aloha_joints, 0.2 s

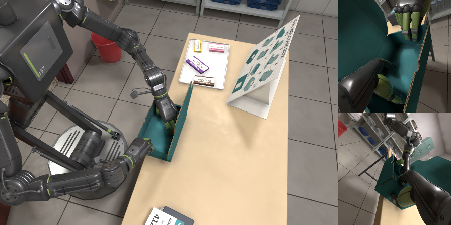R joints 32 40 -41 89 99 -53 -78, 496 -118 839, 28 35 -89, 4 93 37, 6, tips 13 38 123, 23 58 124, 6 59 124, -10 43 56, -22 42 51. L joints 43 23 -54 89 43 -62 7, 524 37 815, 1 0 -100, -74 68 -1, 93, tips 15 7 124, 24 -100 126, 6 -103 124, -10 -41 64, -22 -40 58. Torso joints 428. Base. Camera 706 -499 1759, -16 53 -83, 96 29 0
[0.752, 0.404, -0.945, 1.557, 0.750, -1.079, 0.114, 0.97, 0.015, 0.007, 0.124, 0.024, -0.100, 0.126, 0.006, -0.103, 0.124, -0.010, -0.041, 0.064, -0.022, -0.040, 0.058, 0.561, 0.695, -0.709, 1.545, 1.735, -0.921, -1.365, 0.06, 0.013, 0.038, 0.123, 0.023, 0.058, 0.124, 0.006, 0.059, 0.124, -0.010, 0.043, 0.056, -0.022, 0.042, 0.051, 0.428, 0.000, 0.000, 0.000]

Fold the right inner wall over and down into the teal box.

[0.753, 0.394, -0.957, 1.525, 0.761, -1.092, 0.103, 0.96, 0.015, 0.005, 0.125, 0.024, -0.100, 0.126, 0.007, -0.102, 0.126, -0.010, -0.041, 0.064, -0.021, -0.040, 0.059, 0.668, 0.677, -0.796, 1.509, 1.652, -1.018, -1.221, 0.00, 0.020, 0.048, 0.120, 0.023, 0.056, 0.124, 0.006, 0.051, 0.120, -0.010, 0.043, 0.056, -0.022, 0.042, 0.051, 0.428, 0.000, 0.000, 0.000]
